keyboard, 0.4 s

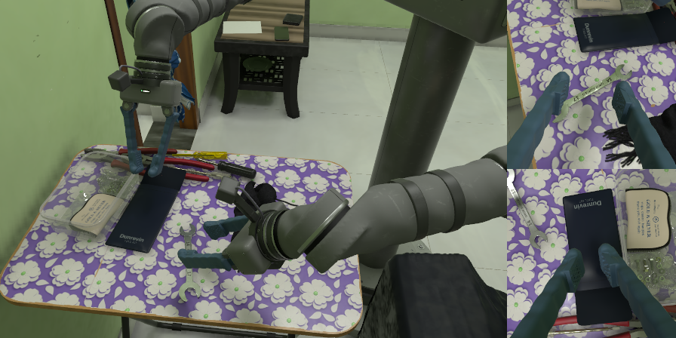R -193 535 595, -11 87 -49, -98 0 22, 18. L -75 547 428, -66 63 41, 52 0 85, 50. Camera 630, 1 67 74, 100 -1 0

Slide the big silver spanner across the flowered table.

L> a21 f37 w10 q1
